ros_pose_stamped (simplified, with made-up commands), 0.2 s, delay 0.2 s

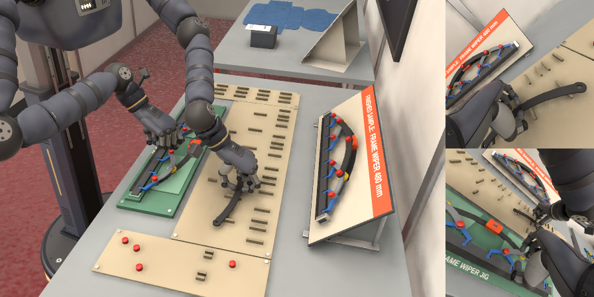R 371 -93 53, 0 -3 -100, 99 15 -1, 11, tips 18 28 107, 17 65 108, 7 44 74, -9 40 64, -22 39 59. L 599 -109 7, 0 0 -100, -98 -20 0, 6, tips 18 -31 107, 18 -60 108, 7 -45 63, -10 -42 56, -22 -42 51. Camera 865 -792 658, -34 74 -58, 90 43 2
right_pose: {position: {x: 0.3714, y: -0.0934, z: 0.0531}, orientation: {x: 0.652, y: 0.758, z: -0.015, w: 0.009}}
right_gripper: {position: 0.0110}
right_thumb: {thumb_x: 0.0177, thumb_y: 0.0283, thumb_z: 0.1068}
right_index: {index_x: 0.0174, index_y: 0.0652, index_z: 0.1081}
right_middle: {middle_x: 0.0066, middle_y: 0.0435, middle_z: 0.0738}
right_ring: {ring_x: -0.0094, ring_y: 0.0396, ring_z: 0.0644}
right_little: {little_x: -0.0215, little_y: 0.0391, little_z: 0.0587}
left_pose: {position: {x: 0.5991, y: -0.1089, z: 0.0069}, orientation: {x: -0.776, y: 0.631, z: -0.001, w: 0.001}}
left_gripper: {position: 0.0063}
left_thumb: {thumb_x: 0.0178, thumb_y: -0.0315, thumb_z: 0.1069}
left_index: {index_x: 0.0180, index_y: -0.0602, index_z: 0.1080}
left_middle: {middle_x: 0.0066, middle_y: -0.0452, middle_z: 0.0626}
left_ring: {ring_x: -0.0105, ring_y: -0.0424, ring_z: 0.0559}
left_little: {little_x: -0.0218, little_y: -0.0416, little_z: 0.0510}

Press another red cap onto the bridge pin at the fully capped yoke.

right_pose: {position: {x: 0.4033, y: -0.2062, z: 0.0506}, orientation: {x: 0.667, y: 0.745, z: -0.009, w: 0.007}}
right_gripper: {position: 0.0114}
right_thumb: {thumb_x: 0.0176, thumb_y: 0.0283, thumb_z: 0.1067}
right_index: {index_x: 0.0174, index_y: 0.0651, index_z: 0.1080}
right_middle: {middle_x: 0.0066, middle_y: 0.0436, middle_z: 0.0742}
right_ring: {ring_x: -0.0104, ring_y: 0.0397, ring_z: 0.0664}
right_little: {little_x: -0.0214, little_y: 0.0393, little_z: 0.0596}
left_pose: {position: {x: 0.5663, y: -0.0893, z: 0.0376}, orientation: {x: -0.776, y: 0.631, z: -0.001, w: 0.001}}
left_gripper: {position: 0.0000}
left_thumb: {thumb_x: 0.0177, thumb_y: -0.0335, thumb_z: 0.1050}
left_index: {index_x: 0.0181, index_y: -0.0561, index_z: 0.1060}
left_middle: {middle_x: 0.0066, middle_y: -0.0445, middle_z: 0.0633}
left_ring: {ring_x: -0.0107, ring_y: -0.0426, ring_z: 0.0556}
left_little: {little_x: -0.0214, little_y: -0.0416, little_z: 0.0509}
